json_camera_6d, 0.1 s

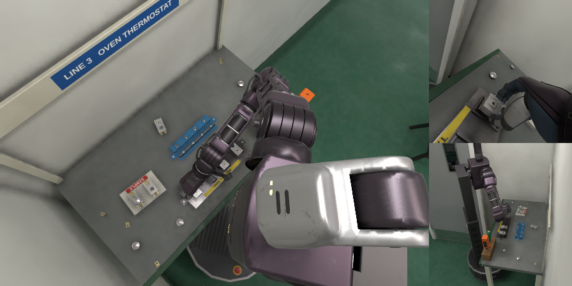R -74 166 944, -6 32 95, -69 67 -27, 25, tips 13 20 104, 20 57 105, 6 57 105, -9 35 47, -18 35 43. Base. Camera 1824, 6 -32 -95
{"arm": {"position": [-0.074, 0.166, 0.944], "rotation": [0.723, 0.668, -0.177, -0.688, 0.672, -0.273], "gripper": 0.025, "thumb": [0.013, 0.020, 0.104], "index": [0.020, 0.057, 0.105], "middle": [0.006, 0.057, 0.105], "ring": [-0.009, 0.035, 0.047], "little": [-0.018, 0.035, 0.043]}, "base": [0.000, 0.000, 0.000]}

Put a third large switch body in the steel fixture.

{"arm": {"position": [-0.074, 0.167, 0.948], "rotation": [0.724, 0.667, -0.176, -0.687, 0.673, -0.273], "gripper": 0.010, "thumb": [0.015, 0.041, 0.098], "index": [0.019, 0.046, 0.102], "middle": [0.005, 0.046, 0.101], "ring": [-0.009, 0.035, 0.047], "little": [-0.018, 0.035, 0.043]}, "base": [0.000, 0.000, 0.000]}
